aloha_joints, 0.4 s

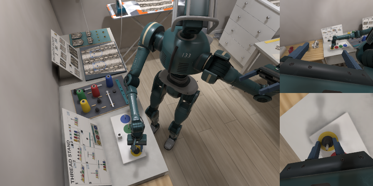R joints 52 -6 -63 51 -140 71 10, 544 76 37, 20 17 -96, 63 -77 -1, 41. L joints 138 127 -60 125 -40 94 -32, 172 386 550, 78 -54 -33, -63 -68 -38, 110. Torso joints 497. Base. Camera 830 314 1080, -48 -38 -79, -63 77 1
[2.416, 2.217, -1.042, 2.179, -0.692, 1.640, -0.558, 1.00, 0.906, -0.112, -1.094, 0.885, -2.451, 1.243, 0.179, 0.37, 0.497, 0.000, 0.000, 0.000]

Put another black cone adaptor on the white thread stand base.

[2.417, 2.218, -1.043, 2.179, -0.692, 1.640, -0.558, 1.00, 0.907, -0.106, -1.092, 0.898, -2.449, 1.250, 0.181, 0.37, 0.497, 0.000, 0.000, 0.000]
